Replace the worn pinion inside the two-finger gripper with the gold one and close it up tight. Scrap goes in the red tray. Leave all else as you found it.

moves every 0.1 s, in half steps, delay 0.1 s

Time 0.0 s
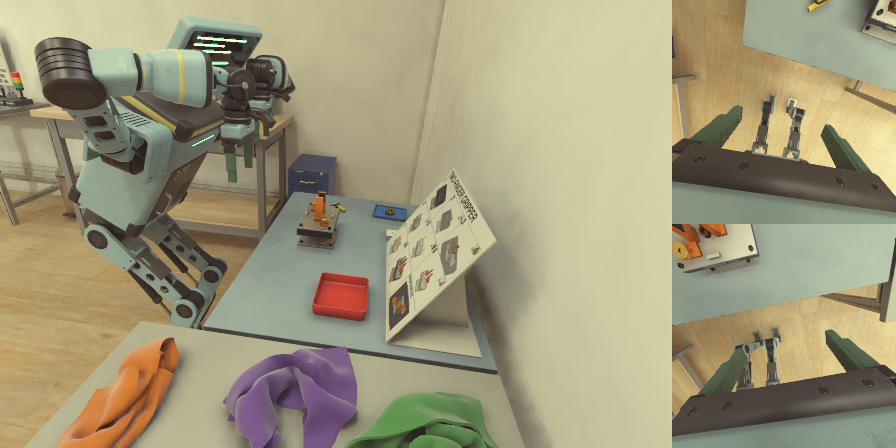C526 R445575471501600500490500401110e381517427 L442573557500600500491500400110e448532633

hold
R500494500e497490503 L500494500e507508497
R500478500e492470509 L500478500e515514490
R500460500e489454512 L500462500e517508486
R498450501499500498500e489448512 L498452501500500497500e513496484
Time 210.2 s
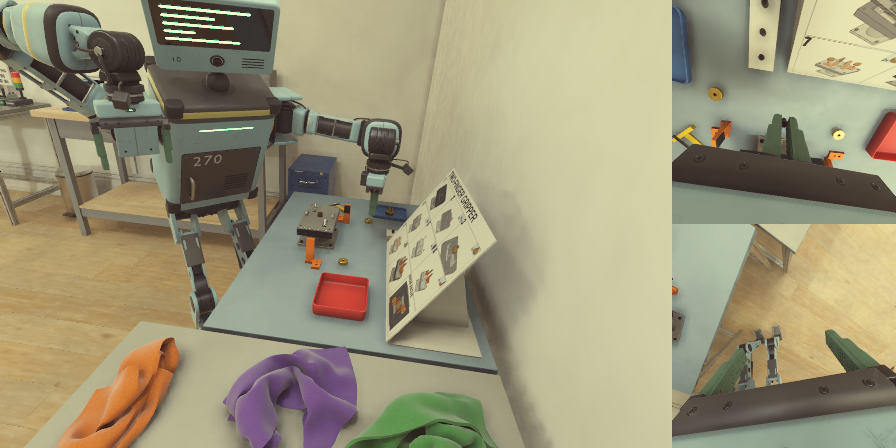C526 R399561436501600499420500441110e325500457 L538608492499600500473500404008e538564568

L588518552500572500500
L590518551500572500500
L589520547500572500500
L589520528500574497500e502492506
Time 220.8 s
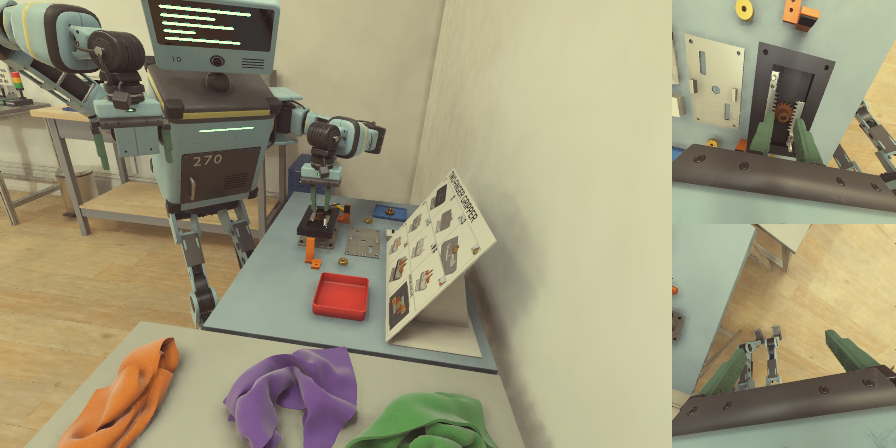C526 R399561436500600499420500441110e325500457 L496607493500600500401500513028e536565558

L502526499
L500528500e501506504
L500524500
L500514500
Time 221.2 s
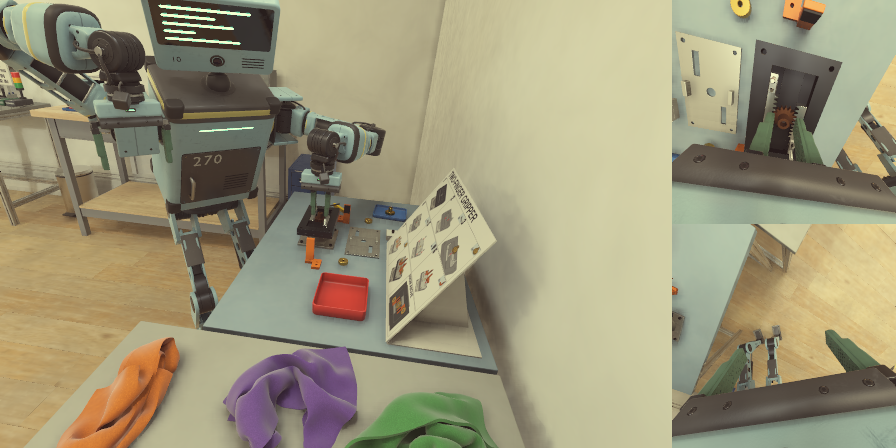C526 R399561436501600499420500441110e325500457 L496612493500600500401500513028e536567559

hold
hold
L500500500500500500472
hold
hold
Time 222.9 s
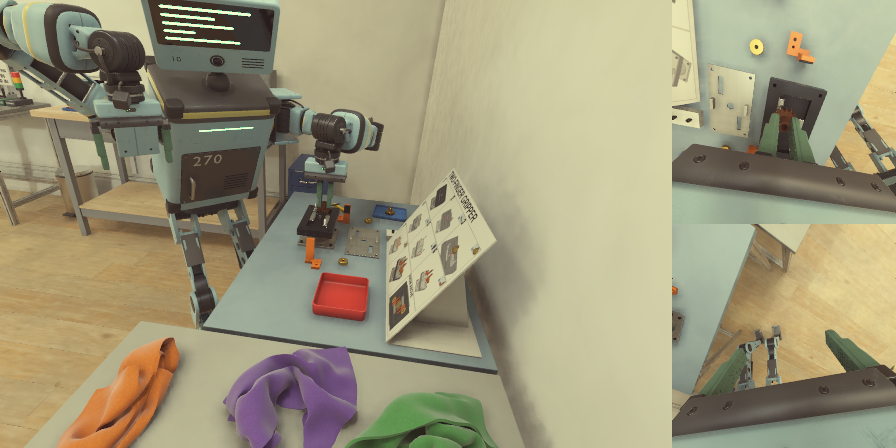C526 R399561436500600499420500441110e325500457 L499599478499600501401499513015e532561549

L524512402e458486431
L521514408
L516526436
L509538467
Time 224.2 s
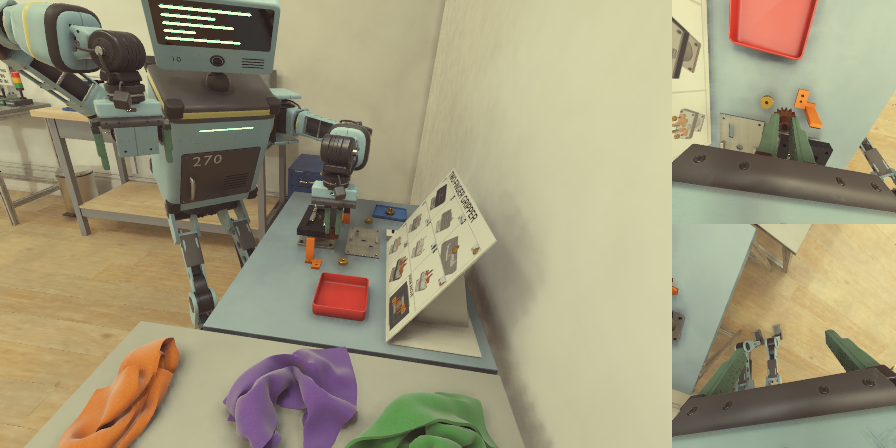C526 R399561435500600499420500440110e325500456 L505607456500600500401500513015e520561531

B510479513
B512476516
B514473519
B515470521
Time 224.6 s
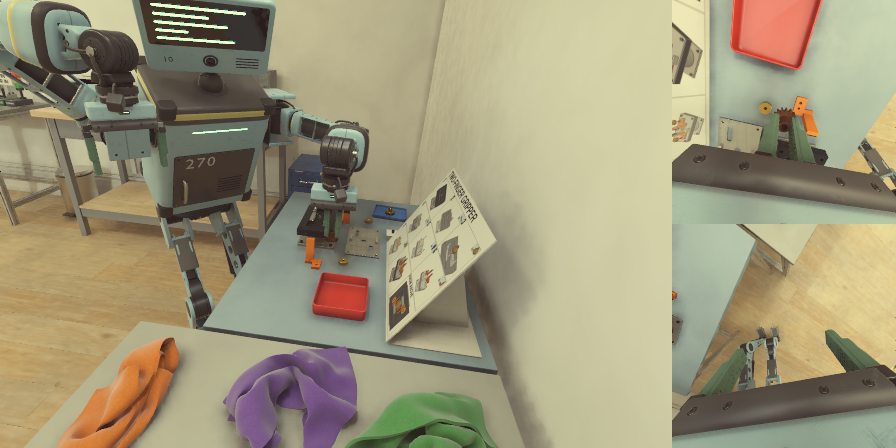C526 R400561427501600499422500437110e325500445 L505607452500600500400500509015e517561528

B516467523
B517465524
B518464525
B519464526
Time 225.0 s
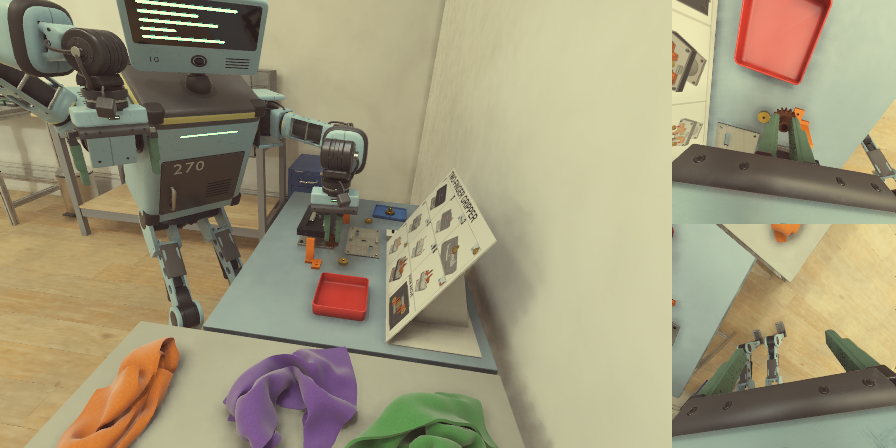C526 R402561413501600499427500432110e326500426 L505607445500600500400500502015e512561522

B519464525
B518464525
B518465524
B517466524
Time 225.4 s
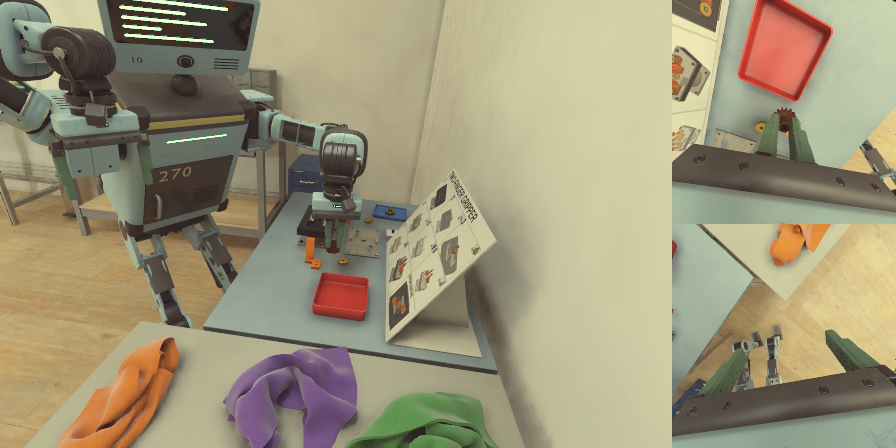C526 R406561398501600500432500426110e329500405 L506607438500600500400500494015e507561515

B516469522
B514471520
B513474518
B511478515
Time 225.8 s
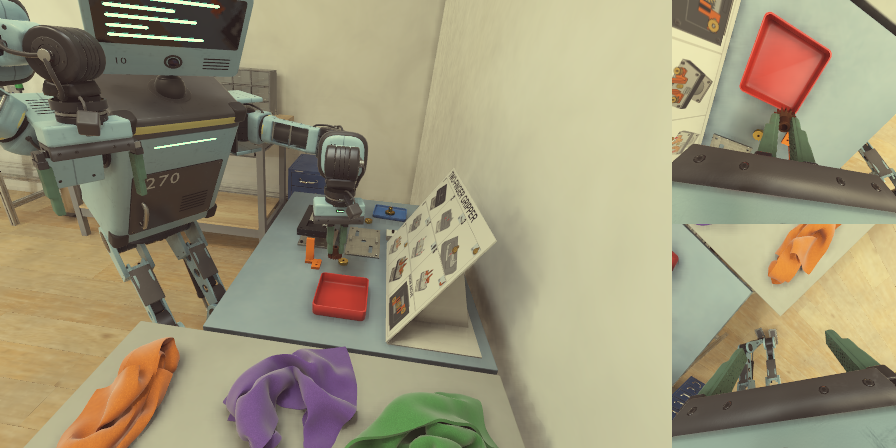C526 R409561386501600500437500422110e333500387 L507607432500600500401500488015e503561508

B509482512
B507486510
B504491507
B502496503
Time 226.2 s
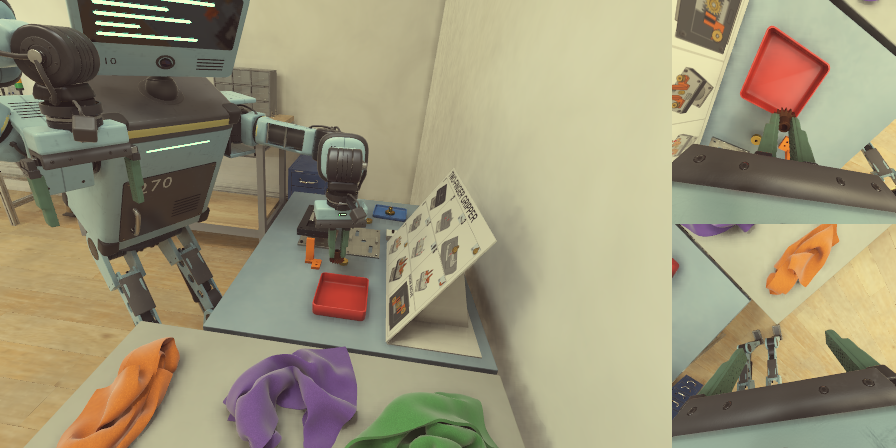C526 R413561377501600500441500419110e336500376 L508607427500600500401500484015e501561504

hold
hold
hold
hold
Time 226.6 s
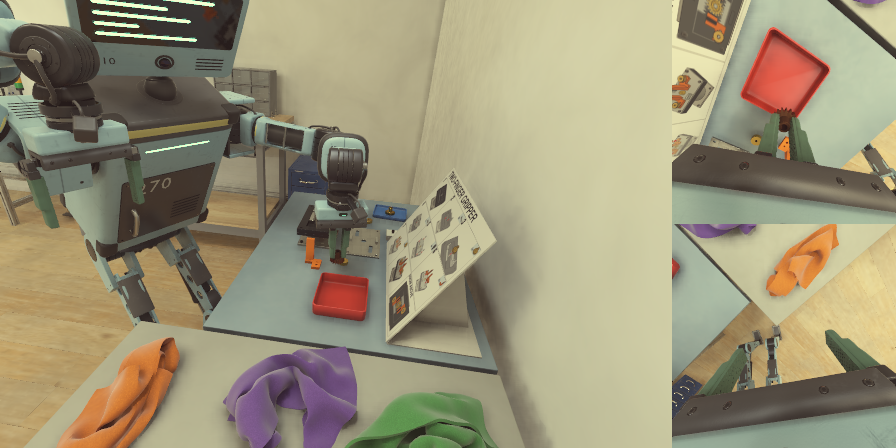C526 R413561376501600500441500419110e336500375 L508607427500600500401500483015e501561504

L502504496
L511522481
L518542465
L520548458
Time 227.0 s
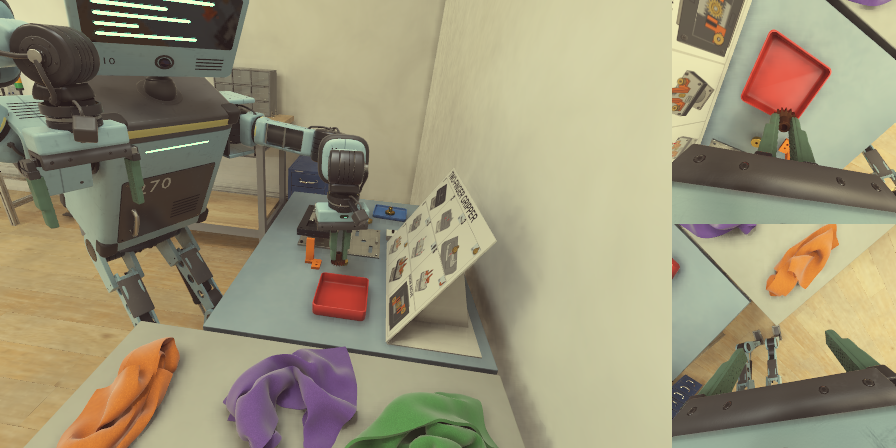C526 R413561376501600500441500419110e336500375 L509609426500600500401500483015e500562502

L520542464
L511524478
hold
hold
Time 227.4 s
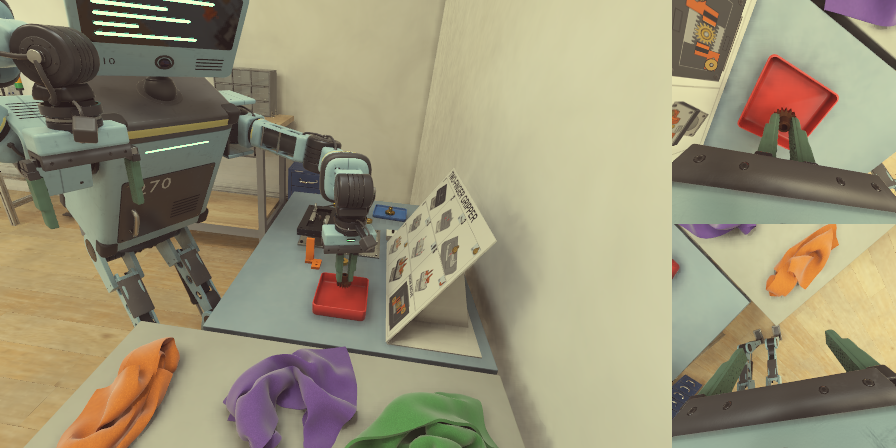C526 R413561376501600500441500419110e336500375 L513617419500600501401500483015e496565494

hold
L499520498
L497540500
L496542501
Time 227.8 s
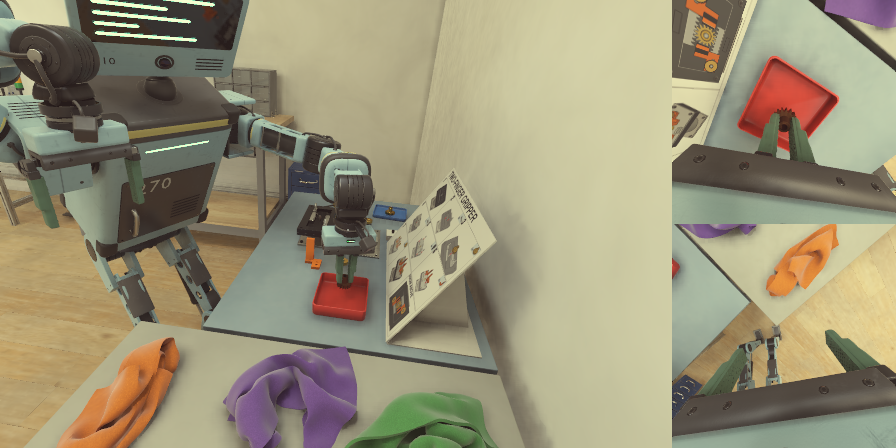C526 R413561376501600500441500419110e336500375 L513619418500600500401500483015e495566494

L497530500
L500524500
L500520500
L500514500
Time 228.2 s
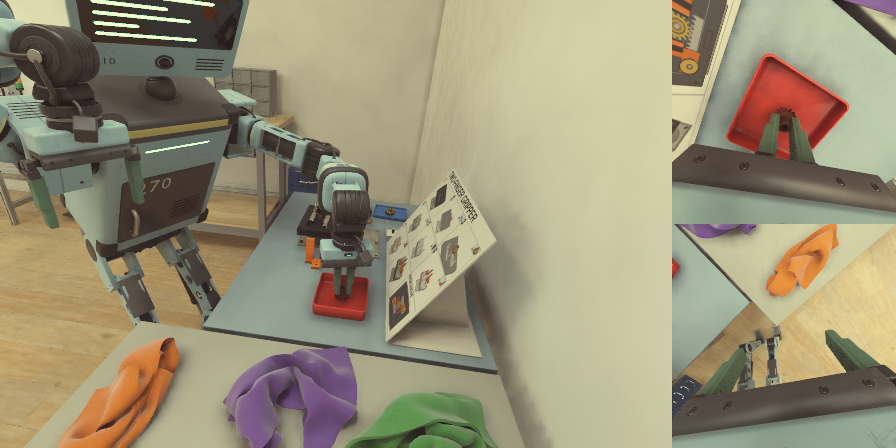C526 R413561376501600500441500419110e336500375 L512627418500600500401500483015e495570494

hold
hold
L500502500500500500513
hold
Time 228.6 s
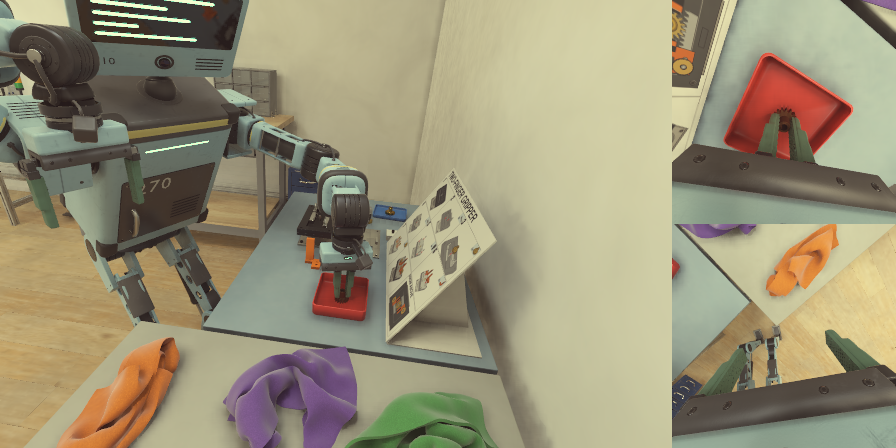C526 R413561376501600500441500419110e336500375 L512628418500600500401500483015e495571494

hold
hold
L500486500
L501462502
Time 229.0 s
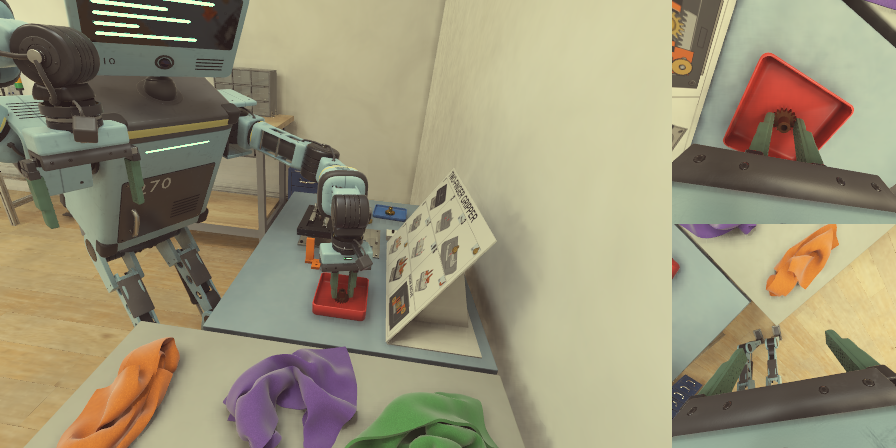C526 R413561376501600500441500419110e336500375 L512628418500600500401500483028e495571494

L504448517e517468525
L508450548e531474552
L513464574e538486580
L517484589
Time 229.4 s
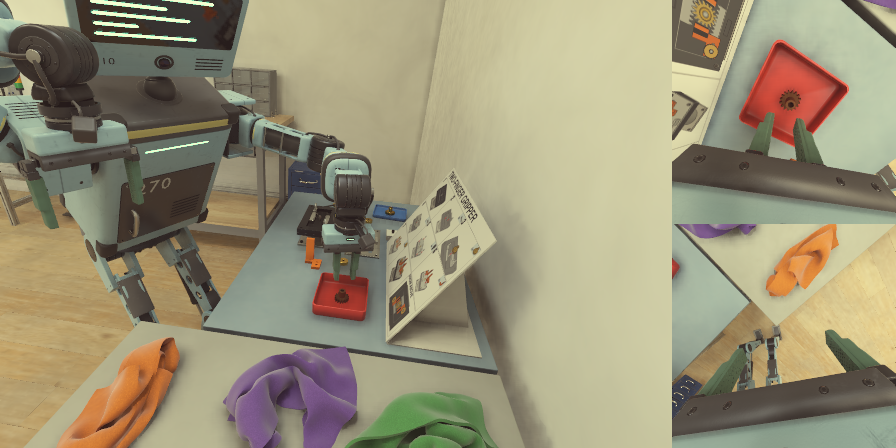C526 R413561376501600500441500419110e336500375 L513618425500600500401500483028e498566499

L520498595
L520500595
L518500593
L517500591
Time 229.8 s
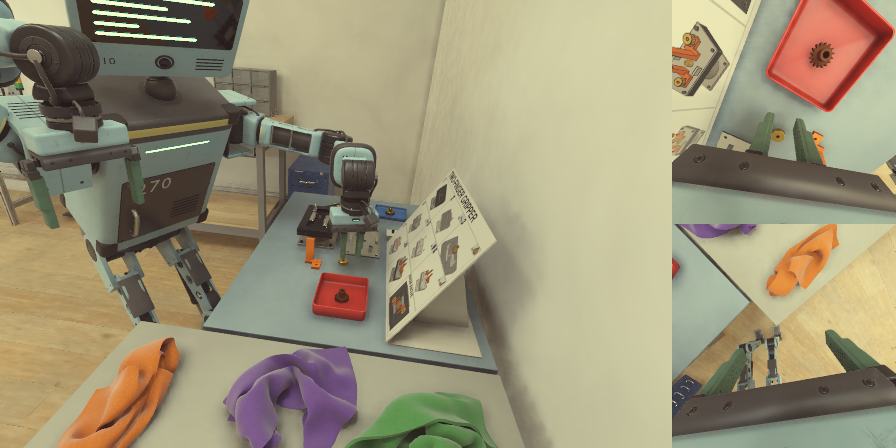C526 R413561376501600500441500419110e336500375 L518617445500600500401500483028e505567520

L515500580
L513500561
L507502538
hold
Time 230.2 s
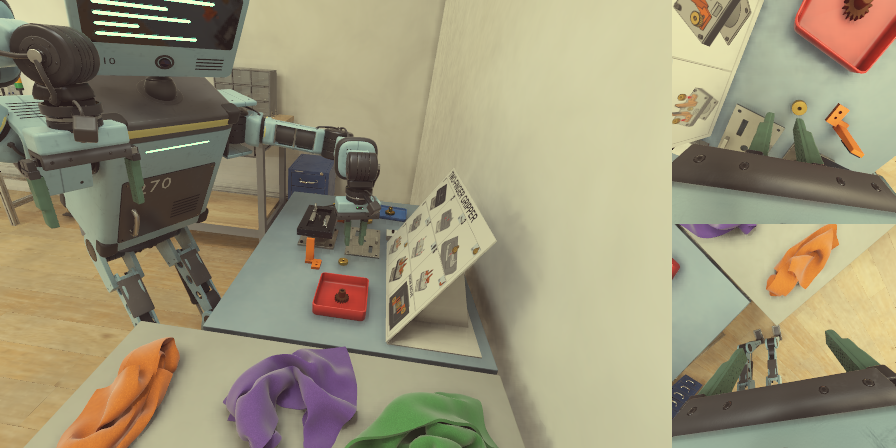C526 R413561376501600500441500419110e336500375 L521617460500600500401500483028e507567536

L500500503500500500500
hold
hold
B499501499
B498505497
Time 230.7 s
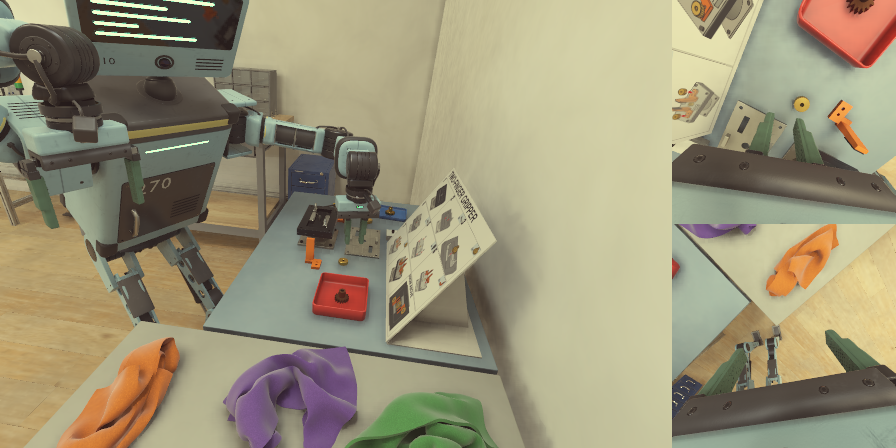C526 R413561376501600500441500419110e336500375 L521617462500600500401500483028e507567539

B496509494
B494514491
B492519488
B491523486
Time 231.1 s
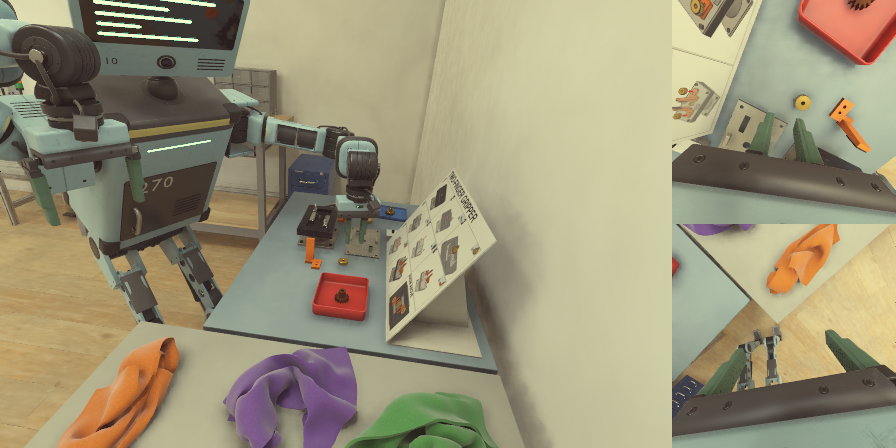C526 R412561378501600500440500420110e335500379 L521617463500600500401500484028e508567540

B489526483
B488529481
B486532479
B485535478
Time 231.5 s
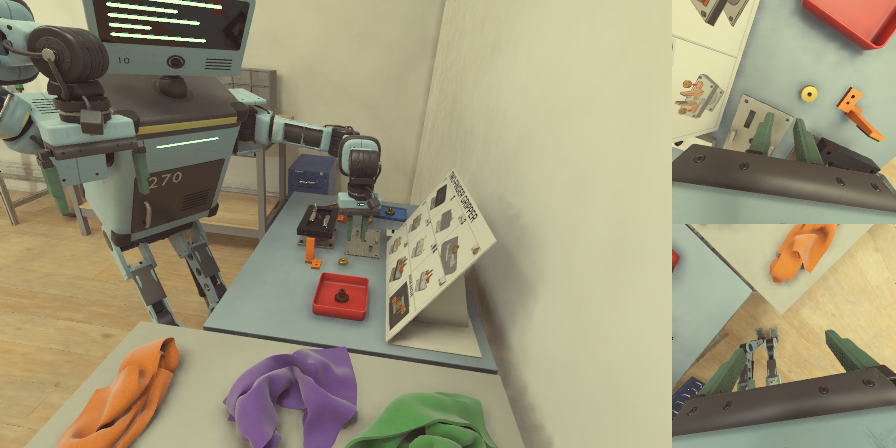C526 R409561389501600500436500423110e332500393 L522617468500600500401500490028e513567545

B485537476
B485537476
B485537476
B485537476
